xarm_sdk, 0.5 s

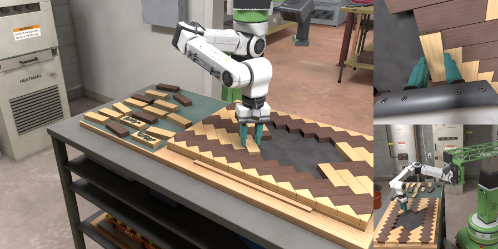R 856 16 72, 0 0 -100, 26 -97 0, 34. Base. Camera 1833 -21 618, -88 -15 -45, -16 99 -2
arm.set_servo_cartesian([856.1, 15.6, 71.9, 180.0, 0.2, 15.0])
arm.set_gripper_position(310)
base.move(0.0, 0.0, 0.0)

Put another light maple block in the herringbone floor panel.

arm.set_servo_cartesian([856.4, 15.2, 68.5, 180.0, 0.1, 14.9])
arm.set_gripper_position(405)
